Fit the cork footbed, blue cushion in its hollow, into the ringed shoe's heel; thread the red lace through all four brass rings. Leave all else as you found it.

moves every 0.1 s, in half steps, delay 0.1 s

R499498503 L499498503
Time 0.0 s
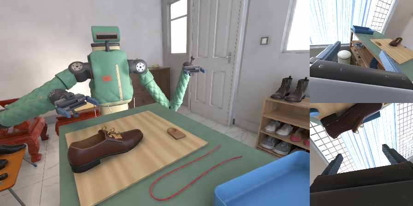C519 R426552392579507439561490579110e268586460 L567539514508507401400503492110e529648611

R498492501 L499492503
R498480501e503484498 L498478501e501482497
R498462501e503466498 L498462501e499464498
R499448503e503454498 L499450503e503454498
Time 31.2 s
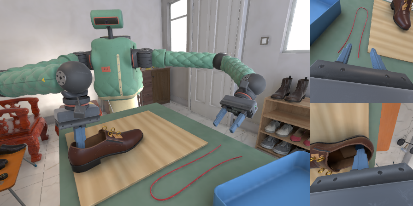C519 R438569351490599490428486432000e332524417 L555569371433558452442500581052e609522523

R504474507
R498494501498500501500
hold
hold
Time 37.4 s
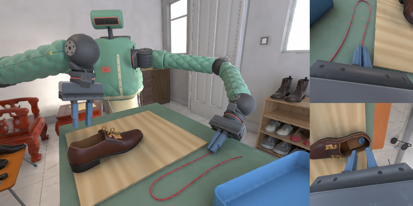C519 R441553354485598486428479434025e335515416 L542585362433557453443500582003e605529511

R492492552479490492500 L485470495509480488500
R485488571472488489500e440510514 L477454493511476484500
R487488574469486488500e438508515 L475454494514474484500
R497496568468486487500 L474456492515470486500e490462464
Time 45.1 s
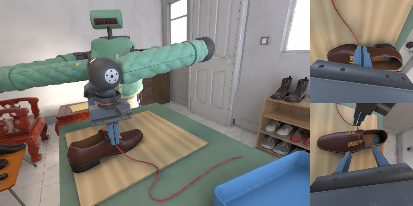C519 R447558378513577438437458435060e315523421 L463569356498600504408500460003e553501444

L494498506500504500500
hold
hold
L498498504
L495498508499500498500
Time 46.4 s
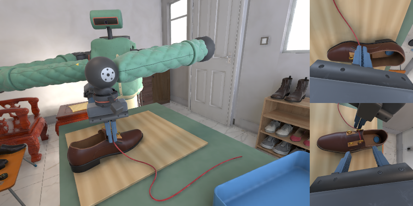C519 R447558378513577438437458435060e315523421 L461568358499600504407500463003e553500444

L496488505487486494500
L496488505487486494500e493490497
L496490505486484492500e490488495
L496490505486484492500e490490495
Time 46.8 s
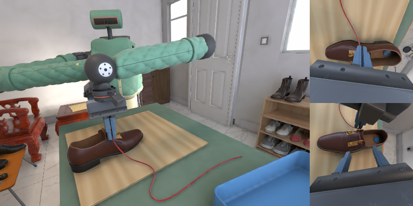C519 R447558379513577438437458435060e315523421 L461567359503600495411500454003e554497445

L496490505489484493500
L498490504489484493500
L498494504492490495500
L498496504
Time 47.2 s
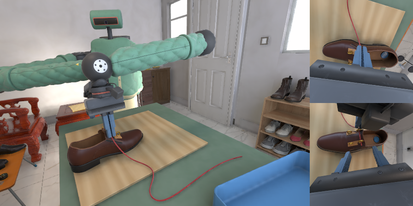C519 R447558378513577438437458435060e315523421 L460565359509599486417500444003e554493445

hold
hold
hold
R495508496500504500460
R494520490501506502460
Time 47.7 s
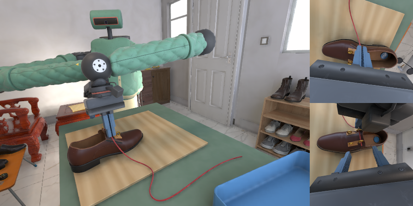C519 R447558378513577438437458435060e315523421 L460565360510598485418500442003e554493445

R493526485504508502460
R495526484503508501460
R498520485501506502479
R500514486
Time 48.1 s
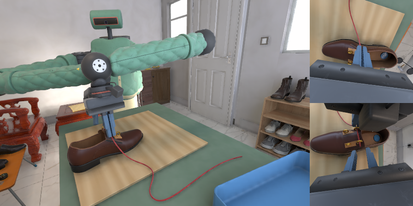C519 R446563375509578438434458437019e316526421 L460565360510598485418500443003e554493445

R504506488500502500500
R506502491
R504498495
R502498499
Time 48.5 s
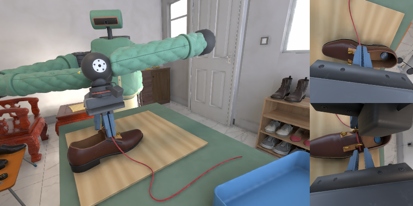C519 R447566372507579439433458438016e318527421 L460565360510598485418500443003e554493445

hold
hold
R497496502500500500490
hold
hold
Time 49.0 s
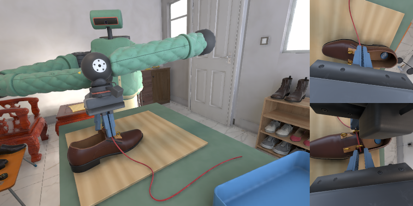C519 R448566372507579439433458438016e319528420 L460565360510598485418500443003e554493445

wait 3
L498496504500500500509
hold
L498496501
hold
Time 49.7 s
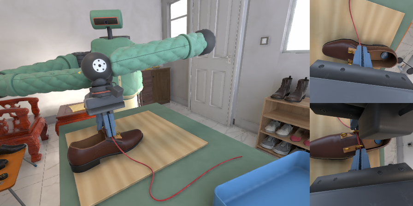C519 R448566372507579439433458438003e319527421 L460565360510598486418500443011e554493445

hold
hold
hold
hold
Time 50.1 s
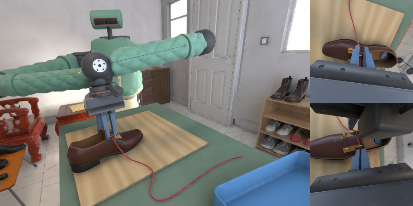C519 R448566372507579439433458438003e319527421 L460565360510598486418500443012e554493445

R486496518 L502488499508494505500
R470496535 L507478496514486510500
R459500544 L507468493517484513500
R456506544e460506515 L510458489515488512500
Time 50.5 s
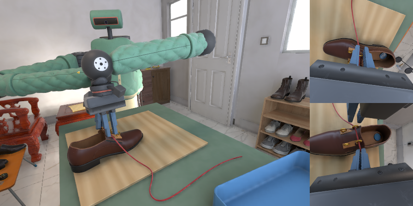C519 R445566375507579438433458438003e315528422 L461563359507599491421500438012e554493445

R450518545 L517448485505506504500
R449528546 L524444482494524494500
R445536548 L535456485488532491500
R447534544 L549478491486532492500
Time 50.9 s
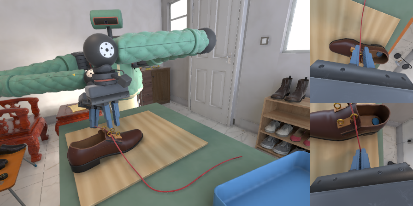C519 R434570385508578438433458438003e305530426 L465553355504600495419500442012e555491446

R450536541 L562494494485534491500
R459530533e460514523 L567502498483534492500
R475518520e478508514 L568506500482534494500e545512535
R494502509 L566506499483532496500
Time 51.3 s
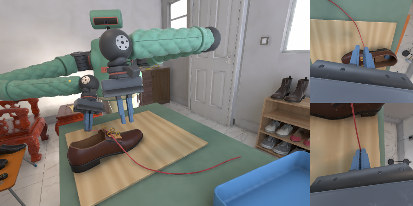C519 R424578393508578438433458438003e294534431 L478551354507598482407500464012e564491454

L569506497483532496500
L567508498483532496500
R498498501 L566506499485534498500
L564504500483534499500
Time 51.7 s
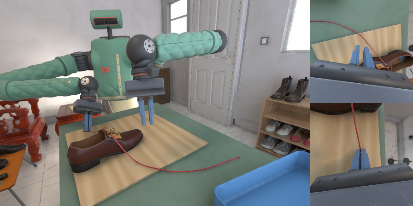C519 R423579394507579439433458438003e293534432 L493553353504595469401500488012e576493464

L564504500482532502500e544522548
L562504501482532502500
L562504501482534502500
L564506500483534503500
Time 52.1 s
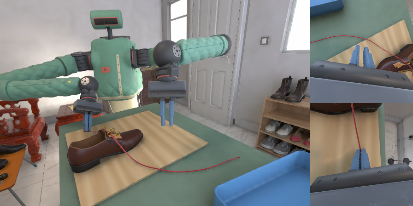C519 R423579394507579439433458438003e293534432 L507555353494590457401500513012e587498477

L561504500484532505500
L559502501484532505500
L560504503485532507500
L563504503485534507500
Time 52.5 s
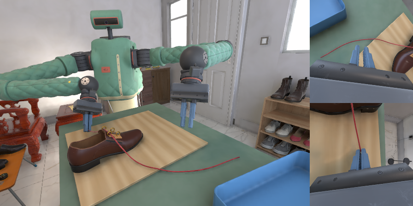C519 R423579394507579439433458438003e293534432 L521557353480584450407500538012e596504490

L561504504485534509500e518526533
L561504504485534509500
L557502505486532508500
L558504506487534510500
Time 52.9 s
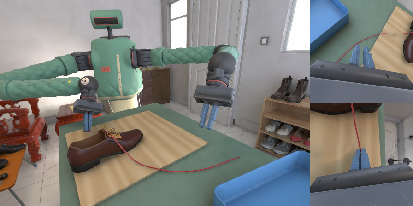C519 R423579394507579439433458438003e293534432 L535558353461577448420500560012e602510500

L560502505489534512500
L560504505489532512500
L558504506490534514500
L559502508490534514500
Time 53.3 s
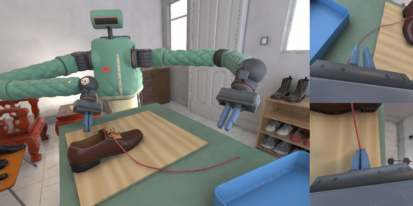C519 R423579394507579439433458438003e293534432 L549560354443568454437500578012e604516505

L559502508491534515500
L553502509492530514500
L532500506495518508500
L508496505498506501500
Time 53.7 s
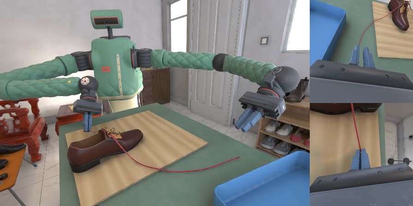C519 R423579394507579439433458438003e293534432 L562561356426558466458500591012e602522502

hold
L497494502
hold
hold
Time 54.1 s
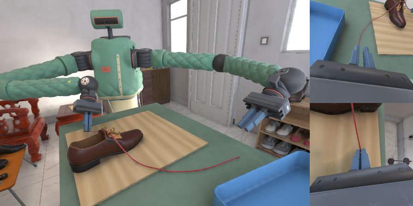C519 R423579394507579439433458438003e293534432 L564561356425557468461500592012e602523502

L498498501
R498498501
L498496501
hold
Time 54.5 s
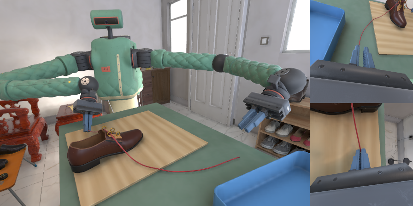C519 R423579394507579439433458438003e293534432 L564562356425557468460500592012e602523501

hold
R499498503500500500540 L497496502500500500528
R499498503500500500540
R498498501500500500540
R498496501500500500540
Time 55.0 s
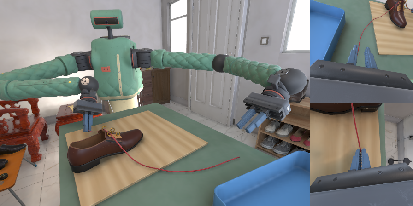C519 R423579394507579439434458438015e293534432 L563562356425557468461500592031e602523501

R498496501500500500534
hold
hold
hold
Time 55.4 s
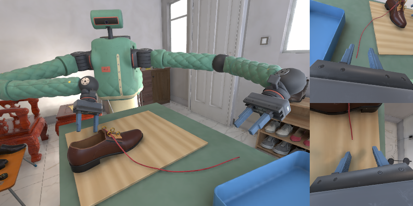C519 R423579394507579439434458438060e293534432 L563562356425557468461500592040e602523501

R498496504
R498484504
R498470501
R498464501
R498464501
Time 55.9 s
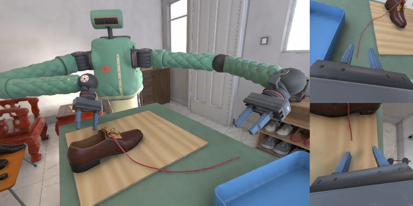C519 R423575394507579439434458438060e293533432 L563562356425557468460500592040e602523501

R498478501
R498490501
hold
hold
hold
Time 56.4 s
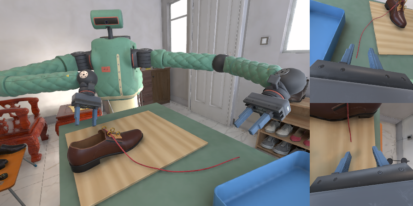C519 R423572394507579439434458438060e293531432 L563562356425557468461500592040e602523501

hold
L498494504
R498496504
L499494503
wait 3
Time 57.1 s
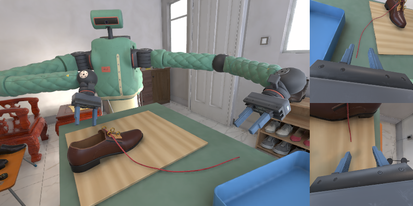C519 R423571394507579439434458438060e293531432 L564561356425557468460500592040e602523501

L473500491500500500477e487500471
L447504479
L425508471
L425516471
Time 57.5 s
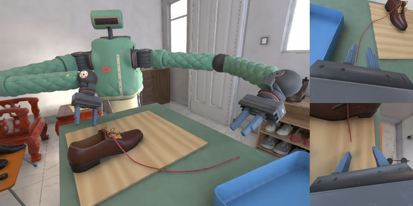C519 R423571394507579439434458438060e293531432 L556562353425557468460500592018e600522499

L448532481
L480546494
L496552500
L499552503
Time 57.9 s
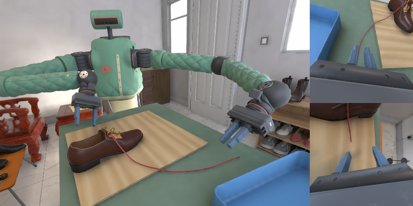C519 R423571394507579439434458438060e293531431 L548571349425557468460500592017e598526494

L498550504
L497542502e487516482
L498536501e486518481
L498524501e487516482
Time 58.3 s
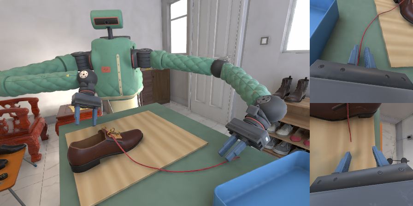C519 R423571394507579439434458438060e293531432 L547582349425557468460500592017e597530493

L499512503e487514480
hold
hold
hold
L497496502499500498489
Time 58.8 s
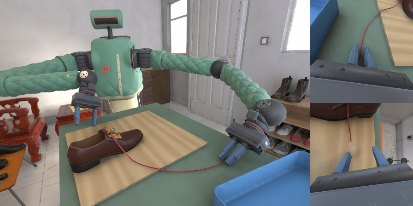C519 R423571394507579439434458438060e293531432 L548585349425557468461500592017e596531492

R498498501
L498494504500500500500
hold
L498496501
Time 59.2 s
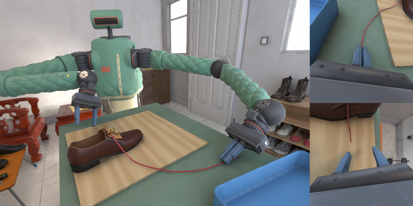C519 R423571394507579439434458438060e293531432 L548585349425557468461500592003e596531492

hold
hold
hold
R524486497499498498500 L498466504
R552474489e555492471 L498436504
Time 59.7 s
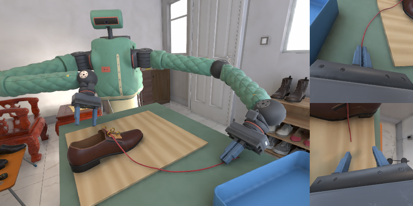C519 R423571394507579439434458438060e293531432 L548585349425557468461500592003e596531492

R575464484497496499500e573486462 L501418502501494497500
R583462482497494499500e578490463 L500420500503490493500
R573470478499494498500e571494470 L496440500504488491500
R559482478499496498500e561496476 L491470501505484490500
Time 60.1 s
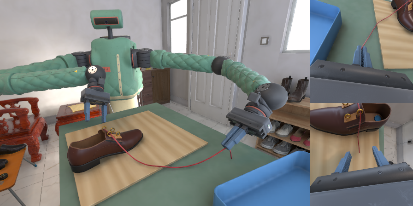C519 R438565390510578438435458437060e307528425 L548570349427559465457500590003e598525495

R547490478498496497500 L490484499505484490500
R541492482 L490484499506484491500
R528494488497498499500 L484480501509478488500
R516496492 L478482502511472484500
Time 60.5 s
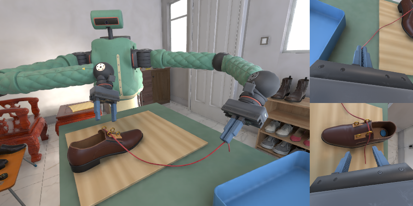C519 R450563385512577438436458435060e317527421 L546566348436566460447500585003e599520496

R508496497 L471482502511470484500
R503496501 L463488502512470485500
R500498500 L461492501515468486500e483466468
L461496501517468485500e479464462
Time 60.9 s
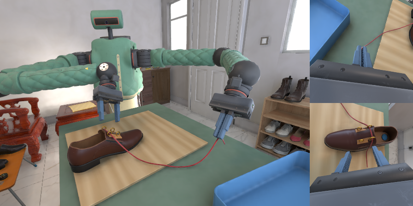C519 R452563384512577437437457435060e319527420 L540563348454576454429500571003e600513496

L460496504518470487500
L457496506517470489500
L457496506517468489500
L457496506519468488500
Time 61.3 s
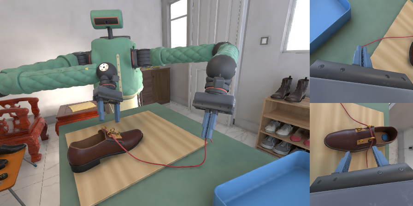C519 R452563384513577437437457435060e320527420 L532563348472585456415499552003e596505490

L458496505520468490500
L455496507519470493500
L455494507520470495500
L455494507520468495500e450476439
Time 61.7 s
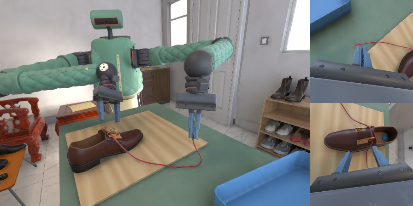C519 R452563384513577437437457435060e320527420 L523563349488592464405500530003e590499480

L455496507520468495500
L455494507521470496500
L454494510521470499500
L451494509521470499500
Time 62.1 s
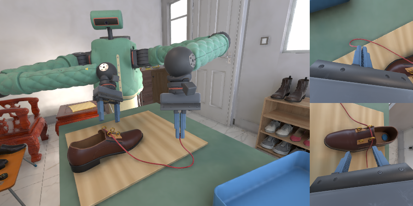C519 R452563384513577437437457435060e320527420 L513563350498597477400500507003e581494470

L453494508522470501500
L451494509520468502500
L451494509519468505500
L449494508519470505500
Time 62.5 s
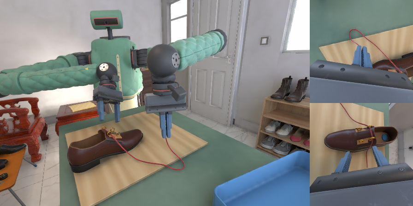C519 R452563384513577437437457435060e320527420 L503563351501600493401500483003e572492461

L450494507520470506500
L450496507520470506500e453508459
L450498507519470507500e453508459
L450498507517470508500
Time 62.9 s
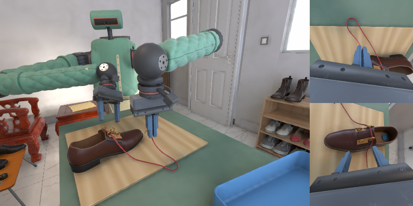C519 R452563384513577437437457435060e320527420 L492562353496600508408499461003e564492454

L454502505515472509500
L457500503515474509500
L460500504512478509500
L467502504510482508500
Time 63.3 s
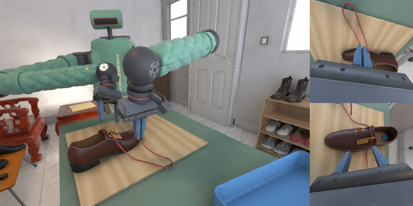C519 R452563384513577437437457435060e320527420 L482563353487597518419500442003e559493449

L479500504508486505500
L485498502505490504500
L489498502
L495498503501498502500
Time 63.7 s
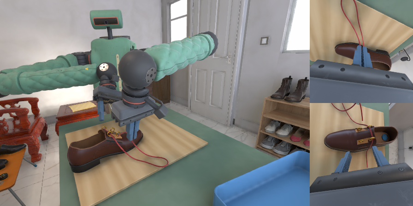C519 R452563384513577437437457435060e320527420 L477564353480595522426500433003e557495447

L497498502
hold
hold
hold
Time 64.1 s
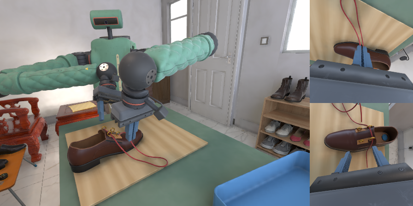C519 R452563384513577437437457435060e320527420 L477564353479595523427500432003e557496447

hold
hold
L499498506
L500498507
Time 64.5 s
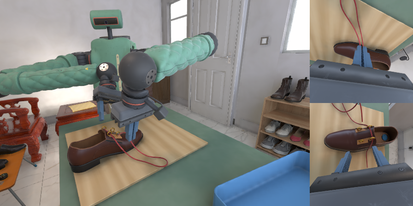C519 R452563384513577437437457435060e320527420 L477564353479595523426500432003e557496447

L499502510
L498504513
L498504515
L498504515
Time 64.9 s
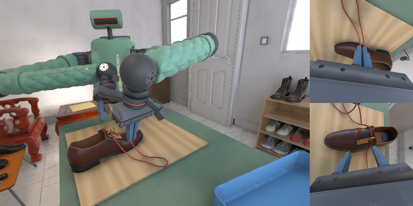C519 R452563384513577437437457435060e320527420 L477565355479595523426500432003e558496448

L497502514
L497500511
hold
hold
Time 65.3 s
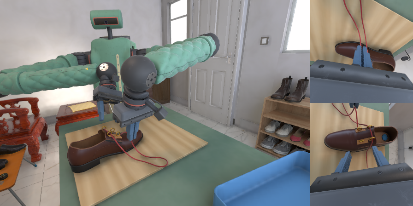C519 R452563384513577437437457435060e320527420 L477566358479595523426500432003e560497449

hold
hold
hold
hold
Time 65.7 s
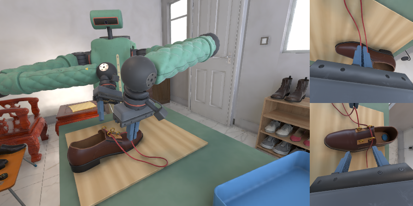C519 R452563384513577437437457435060e320527420 L477566358479595523426500432003e560497449

L498498504
hold
hold
L496496505
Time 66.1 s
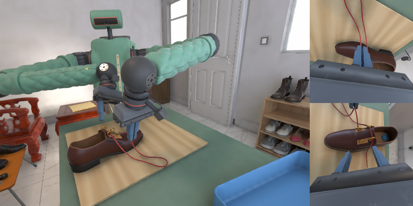C519 R452563384513577437437457435060e320527420 L477567358479595523426500432003e560497449

L494494509
L493492511
L493492511
L491492512
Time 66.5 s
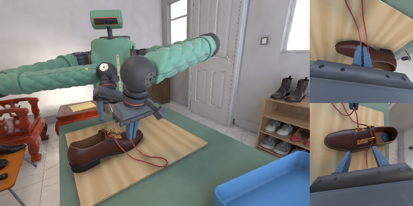C519 R452563384513577437437457435060e320527420 L476566359479595523427500432003e560496450

L490498514
L489502512
L492504505499502498500
L496502500498504497500
